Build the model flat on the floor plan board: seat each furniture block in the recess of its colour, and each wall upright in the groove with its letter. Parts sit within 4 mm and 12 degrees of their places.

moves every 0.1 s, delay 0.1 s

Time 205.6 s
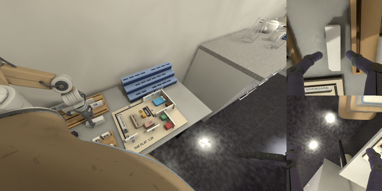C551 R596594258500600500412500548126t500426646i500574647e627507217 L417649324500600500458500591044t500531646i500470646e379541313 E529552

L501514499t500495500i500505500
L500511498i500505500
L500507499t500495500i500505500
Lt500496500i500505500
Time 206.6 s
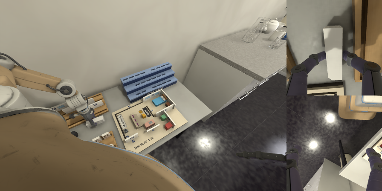C551 R596594258500600500412500548126t500426646i500574647e627507217 L417655324500600500458500591024t500521646i500480646e381543316 E529552

Lt500473486i500538478
Lt500472487i500540478
Lt500473487
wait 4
L501498498
L502498498
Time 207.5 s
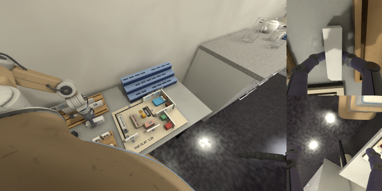C551 R596594258500600500412500548126t500426646i500574647e627507217 L417655324500600500458500591023t500520645i500480646e381543316 E529552

hold
hold
hold
L500491499
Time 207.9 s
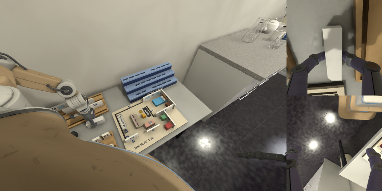C551 R596594258500600500412500548126t500426646i500574647e627507217 L418655324500600500458500591023t500520645i500480646e381543316 E529552

L500484499
L500480499
L500481499500499500500
L504487499500495500500
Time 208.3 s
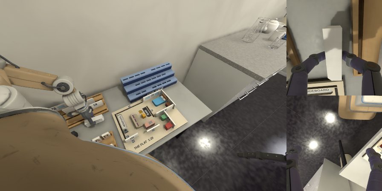C551 R596594258500600500412500548126t500426646i500574647e627507217 L418649324500600500458500591023t500520645i500480646e379542313 E529552

L510495499500491500500
L517498500500483500500
L523499500500476500500
L530499499500468500500
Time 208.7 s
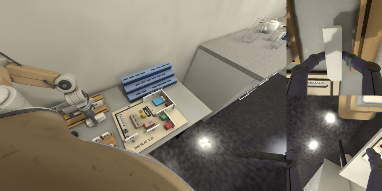C551 R596594258500600500412500548126t500426646i500574647e627507217 L423647324500600500441500581023t500520645i500480646e380541315 E529552

L533498499500464500500
L536498500499462500500
L536499500500462499500
L536499500500461499500
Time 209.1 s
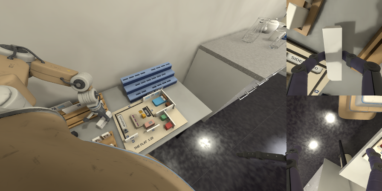C551 R596594258500600500412500548126t500426646i500574647e626506217 L437647324500600500409500541023t500520645i500480646e391545326 E529552

L536498500500460499500
L535498500500461499500
L533499499500463500500
L528499499500468500500
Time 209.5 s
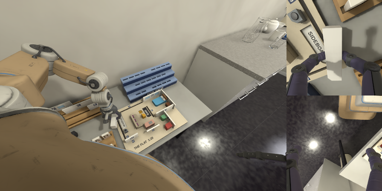C551 R596594258500600500412500548126t500426646i500574647e626506217 L454647324501600500402501478023t500519645i500480646e409549336 E529552

L523500500500475500500e526504509
L515503499500483499500e517503505
L508505499501490499500
L503504499
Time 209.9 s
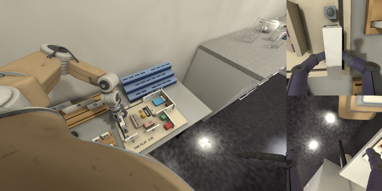C551 R596594257500600500412500548126t500426646i500574647e626506217 L461648324501600501412501452023t500519645i500480646e417551338 E529552

L501501499500499500500
hold
hold
hold
hold
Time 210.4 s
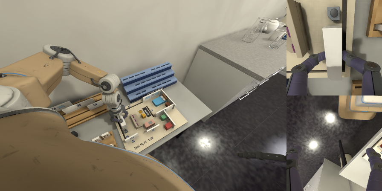C551 R596594258500600500412500548126t500426646i500574647e626506217 L462649324501600501413501451023t500519645i500480646e417552338 E529552

L499498500
hold
L499499499
L499499499
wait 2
L499499500
